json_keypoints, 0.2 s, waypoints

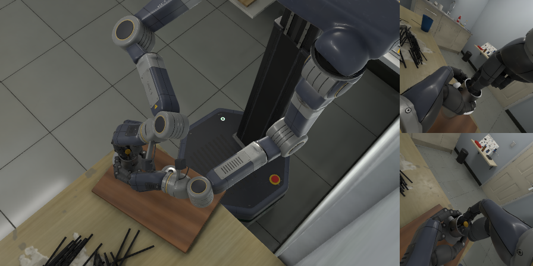R 505 -21 156, 0 -1 -100, 60 -80 1, 7, tips 15 35 124, 24 55 126, 6 59 125, -10 43 56, -22 41 51. L 505 -17 131, -12 -94 -31, -99 13 0, 50, tips 15 -14 124, 24 -79 126, 6 -80 125, -10 -43 56, -22 -42 51. Base. Camera 758 473 1363, -34 -31 -89, -79 60 9
{"right": {"points": [504.9, -19.7, 276.2, 497.2, -10.3, 156.0, 513.2, -31.7, 156.3], "thumb": [14.9, 35.5, 123.8], "index": [23.9, 55.4, 125.6], "middle": [6.1, 58.9, 124.7], "ring": [-10.1, 42.7, 55.7], "little": [-21.8, 41.5, 50.6]}, "left": {"points": [519.9, 96.2, 167.9, 470.6, -12.4, 130.5, 540.3, -21.4, 130.7], "thumb": [14.9, -14.3, 124.1], "index": [23.9, -79.4, 125.9], "middle": [6.0, -79.8, 125.2], "ring": [-10.2, -42.6, 56.0], "little": [-21.9, -41.8, 51.1]}, "base": [0.0, 0.0, 0.000]}

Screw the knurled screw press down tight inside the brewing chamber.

{"right": {"points": [504.9, -21.2, 276.3, 499.0, -14.7, 156.2, 511.1, -30.7, 156.4], "thumb": [15.5, 44.8, 120.7], "index": [22.5, 50.6, 123.9], "middle": [5.9, 54.3, 122.9], "ring": [-10.0, 42.7, 55.5], "little": [-21.1, 40.6, 51.1]}, "left": {"points": [520.2, 97.6, 167.9, 478.8, -12.1, 130.4, 533.7, -18.9, 130.5], "thumb": [14.5, -34.7, 121.0], "index": [22.6, -67.7, 124.4], "middle": [5.9, -69.5, 123.3], "ring": [-10.6, -42.1, 55.8], "little": [-21.5, -41.8, 51.0]}, "base": [-0.1, 0.0, 0.000]}
